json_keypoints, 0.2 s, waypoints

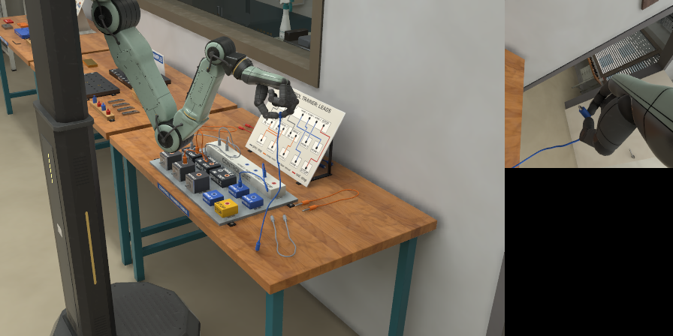R 361 -494 428, -5 -52 -86, 77 -57 30, 0, tips 22 42 129, 25 67 131, 8 54 76, -14 52 67. Base. Camera -577 -1845 1078, 48 76 -44, 85 -53 1
{"arm": {"points": [366.3, -432.2, 530.6, 353.2, -488.4, 424.9, 368.5, -499.7, 431.0], "thumb": [22.4, 42.4, 128.5], "index": [24.6, 67.3, 130.6], "middle": [8.3, 53.8, 76.0], "ring": [-14.3, 52.2, 66.9]}, "base": [0.0, 0.0, 0.000]}

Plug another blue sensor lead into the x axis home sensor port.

{"arm": {"points": [363.7, -433.8, 557.2, 357.3, -490.7, 451.3, 371.1, -503.4, 459.2], "thumb": [24.4, 52.7, 123.6], "index": [26.7, 57.9, 125.7], "middle": [8.2, 53.7, 76.2], "ring": [-14.3, 52.2, 66.8]}, "base": [0.1, 0.0, 0.000]}
